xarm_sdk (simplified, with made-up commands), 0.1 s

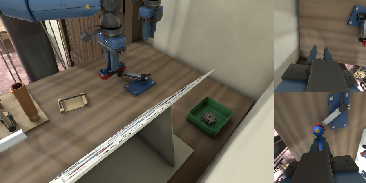R 368 135 901, 0 0 -100, 100 1 0, 17. L 320 371 937, 0 0 -100, 0 -100 0, 26. Base. Camera 808 -184 1276, -51 53 -68, 68 73 6
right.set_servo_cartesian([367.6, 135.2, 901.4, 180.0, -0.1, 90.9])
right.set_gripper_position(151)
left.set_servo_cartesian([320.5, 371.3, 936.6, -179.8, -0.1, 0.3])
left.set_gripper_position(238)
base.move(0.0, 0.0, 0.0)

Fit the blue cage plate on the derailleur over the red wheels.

right.set_servo_cartesian([367.7, 135.2, 901.5, 180.0, -0.1, 90.8])
right.set_gripper_position(0)
left.set_servo_cartesian([320.5, 371.3, 936.5, -179.8, -0.1, 0.3])
base.move(0.1, 0.1, 0.0)
